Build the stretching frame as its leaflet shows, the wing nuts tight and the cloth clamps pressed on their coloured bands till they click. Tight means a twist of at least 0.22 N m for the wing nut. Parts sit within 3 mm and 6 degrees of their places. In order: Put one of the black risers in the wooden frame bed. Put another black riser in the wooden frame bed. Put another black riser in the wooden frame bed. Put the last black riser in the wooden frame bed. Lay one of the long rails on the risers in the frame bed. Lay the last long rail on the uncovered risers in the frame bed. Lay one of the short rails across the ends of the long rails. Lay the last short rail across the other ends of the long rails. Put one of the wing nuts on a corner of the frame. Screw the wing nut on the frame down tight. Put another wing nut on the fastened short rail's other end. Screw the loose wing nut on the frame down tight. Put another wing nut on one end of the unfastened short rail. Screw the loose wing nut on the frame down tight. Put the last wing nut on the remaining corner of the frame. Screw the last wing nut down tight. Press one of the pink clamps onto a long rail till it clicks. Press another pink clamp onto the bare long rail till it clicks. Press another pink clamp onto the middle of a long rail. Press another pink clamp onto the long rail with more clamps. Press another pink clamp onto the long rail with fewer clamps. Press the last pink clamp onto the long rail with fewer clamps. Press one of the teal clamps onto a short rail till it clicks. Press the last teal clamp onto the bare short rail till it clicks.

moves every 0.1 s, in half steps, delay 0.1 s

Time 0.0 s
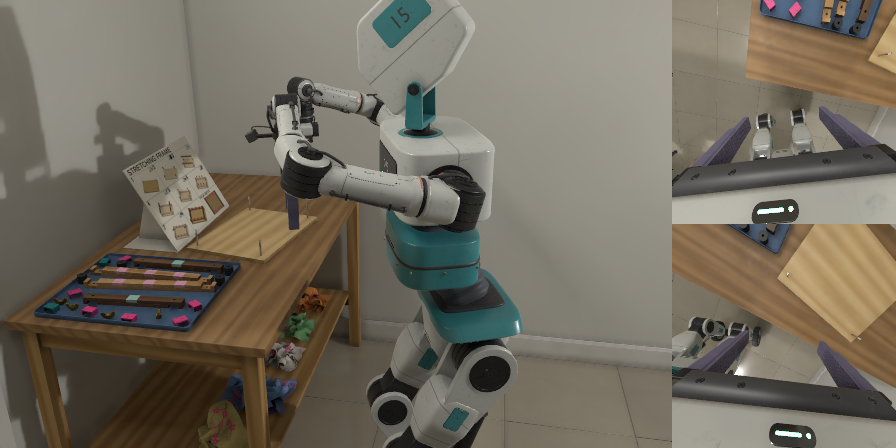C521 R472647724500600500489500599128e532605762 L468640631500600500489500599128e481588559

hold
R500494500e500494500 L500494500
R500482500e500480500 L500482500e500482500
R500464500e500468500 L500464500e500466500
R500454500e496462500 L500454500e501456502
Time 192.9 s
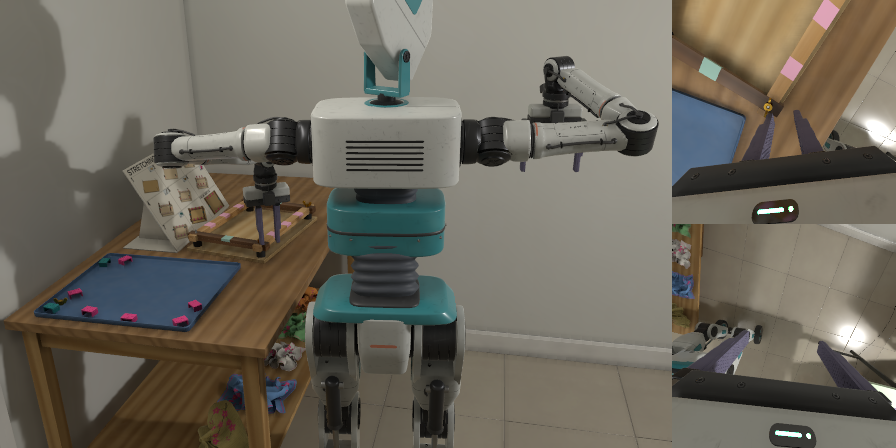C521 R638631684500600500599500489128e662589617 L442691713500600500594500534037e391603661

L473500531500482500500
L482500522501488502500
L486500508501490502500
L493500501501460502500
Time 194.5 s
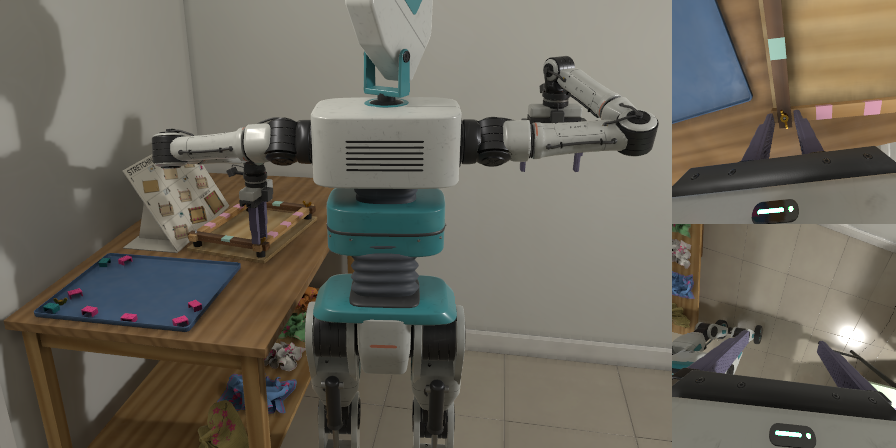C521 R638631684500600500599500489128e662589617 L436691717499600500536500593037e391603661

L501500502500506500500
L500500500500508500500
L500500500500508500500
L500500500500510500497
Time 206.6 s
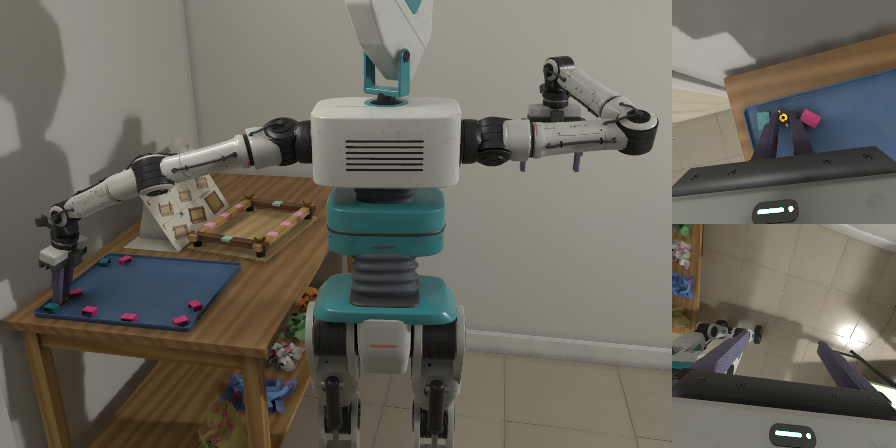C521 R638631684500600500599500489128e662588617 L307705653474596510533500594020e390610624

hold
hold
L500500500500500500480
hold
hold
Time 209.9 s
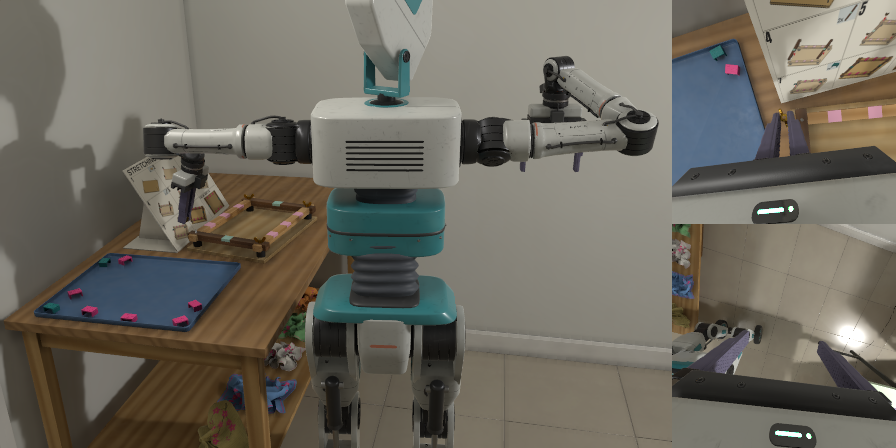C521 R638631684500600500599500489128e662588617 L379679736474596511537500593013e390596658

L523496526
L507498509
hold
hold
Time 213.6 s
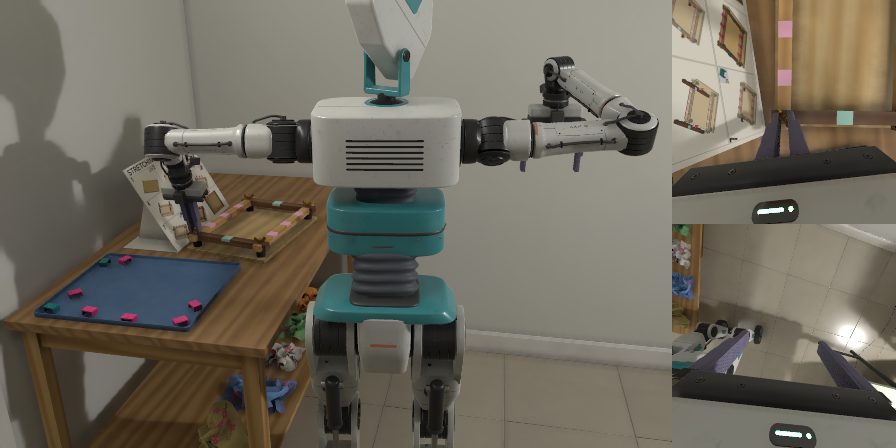C521 R638631684500600500599500489128e662589617 L383691740509596527595500468013e389597654

L503502500501520502500
L503502500500508500500
L503502500500502500500
hold
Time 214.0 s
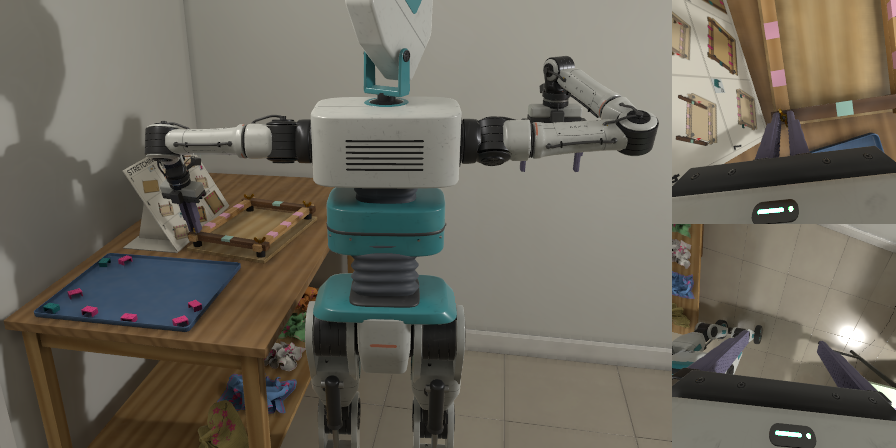C521 R638631684500600500599500489128e662589617 L383691740511596526591501460013e389597655

hold
L503502500500500500524
hold
hold
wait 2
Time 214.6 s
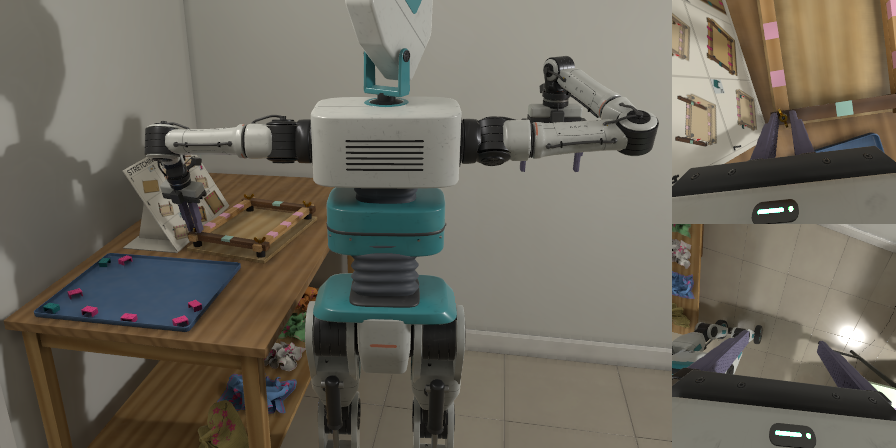C521 R638631684500600500599500489128e662589617 L384691741511596526591501459037e389597655

hold
hold
L498500501494500502500
L498500501488500504500
L501500502487498505500
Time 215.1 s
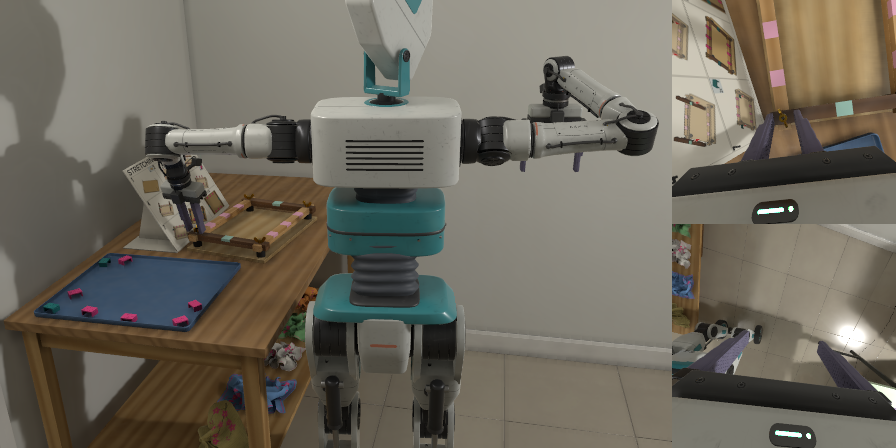C521 R638631684500600500599500489128e662589617 L384691741510597523591501459037e390597657

L500500500485498507500e507496528
L500500500485500507500
L498498501487500505500
L500502497487500505500
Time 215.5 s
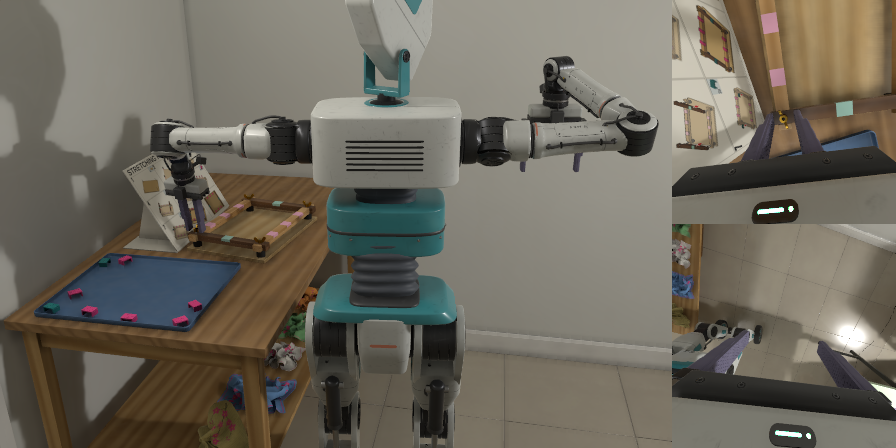C521 R638631684500600500599500489128e662589617 L384691741505599513592500460037e392597664

L501500502487498505500
L511500517487492505500
L523502530488484507500
L533502525491482505500
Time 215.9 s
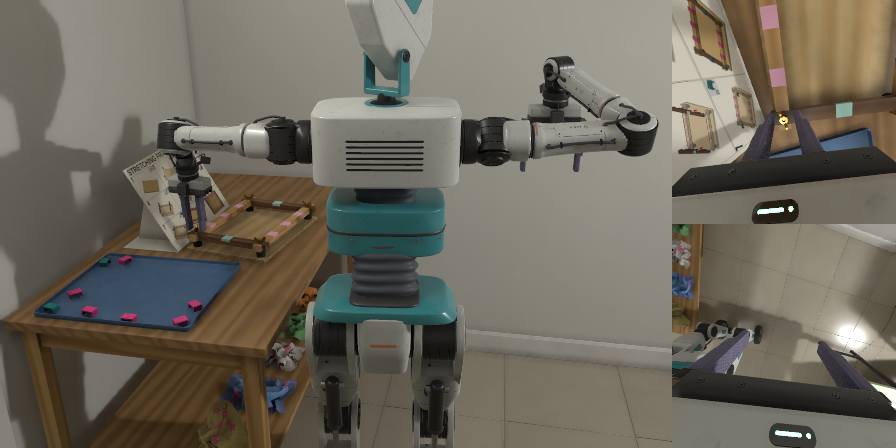C521 R638631684500600500599500489128e662589617 L385691743501600503593500464037e396598673

L536500510496480501500
L535500496500480500500
L536500487502480499500
L523500474502480499500
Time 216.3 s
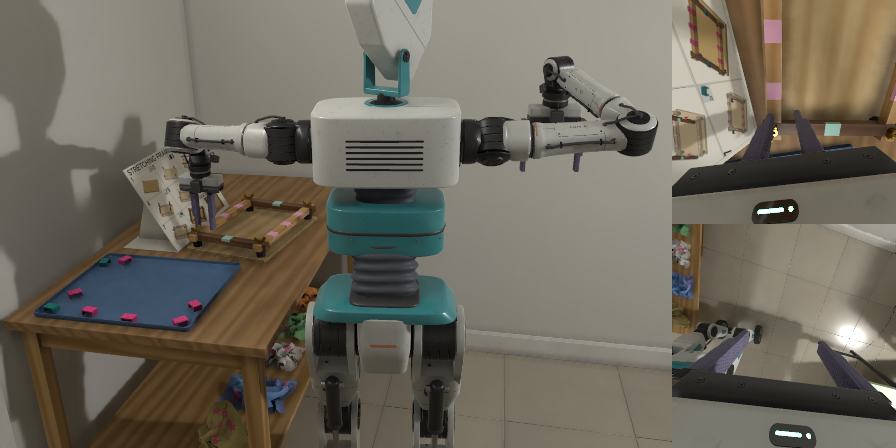C521 R638631684500600500599500489128e662589617 L392691744499600500598501478037e396598673

L506500465500480500500
L496500460499480498500
L492500461499482498500
L481500472500480500500
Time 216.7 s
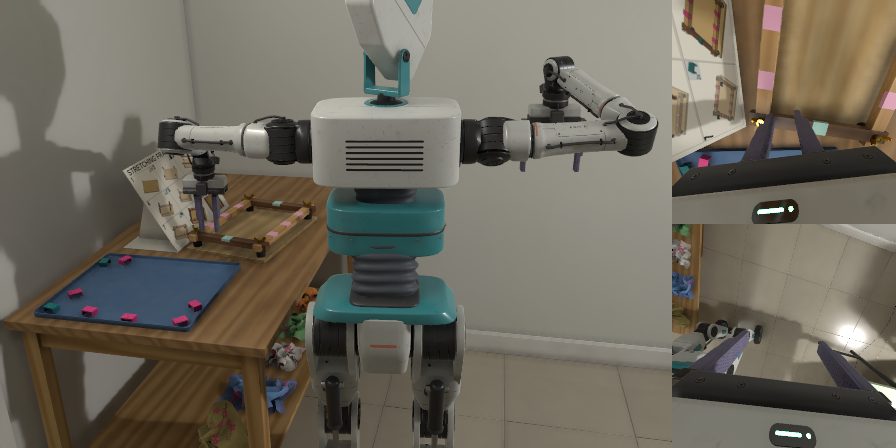C521 R638631684500600500599500489128e662589617 L394691737500600501600500493037e393597666

L469500486500480500500
L460502498499480498500
L461502508497480500500
L470500526498480501500
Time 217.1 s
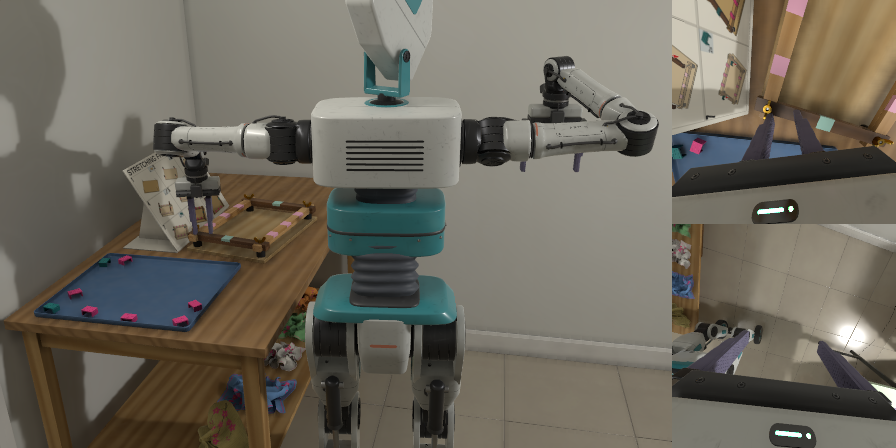C521 R638631684500600500599500489128e662589617 L388691735500600501600500508037e393597665

L485498542501480502500
L490498546501480502500e521500547
L496500547500480500500
L508500539500480500500
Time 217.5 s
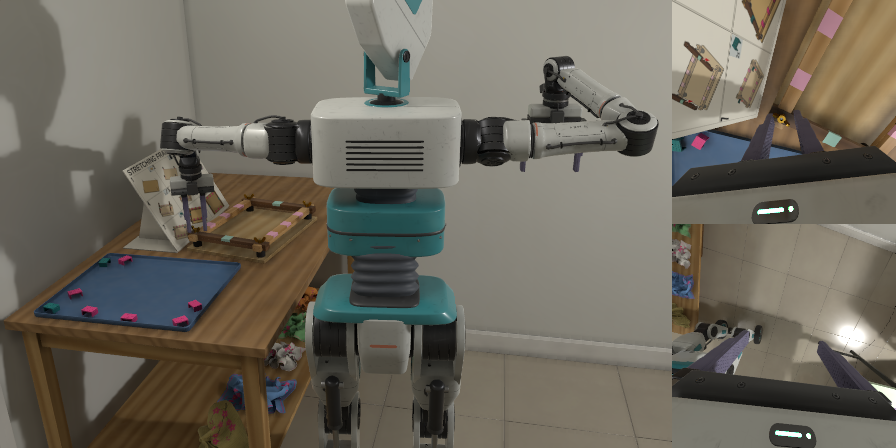C521 R638631684500600500599500489128e662589617 L384691743500600500597500523037e397598675

L523502530501482502500
L533500520501482502500
L539498510502482499500
L535498493502480499500
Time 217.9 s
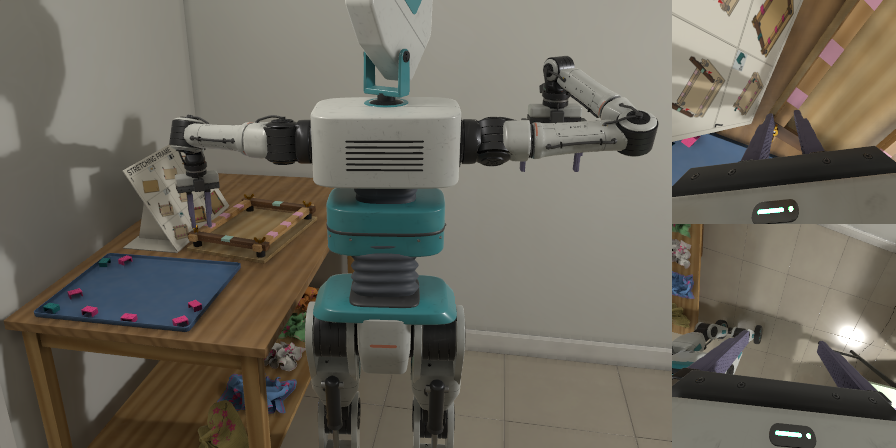C521 R638631684500600500599500489128e662589617 L389691749499600500593501537038e400598679

L524500476500480500500
L518500465500480500500
L514500463500480500500
L498500466500480500500
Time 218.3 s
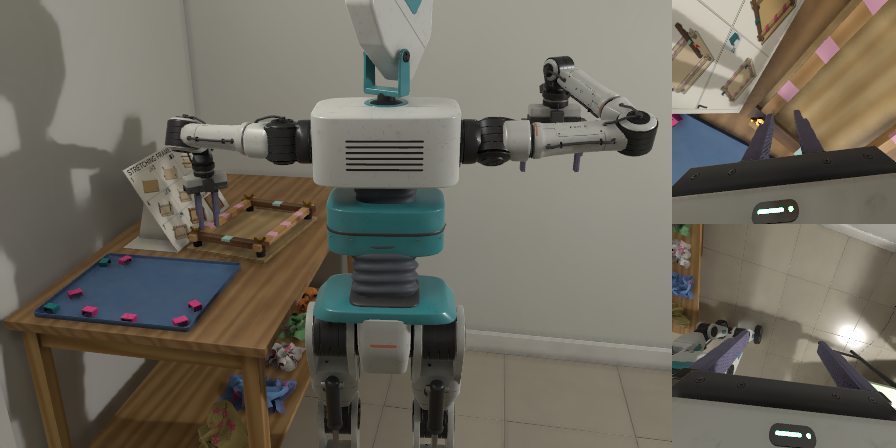C521 R638631684500600500599500489128e662589617 L394691744499600501586501551037e396597672

L482502471499480498500
L468502479499480498500
L462502487499480498500
L458500502499480498500
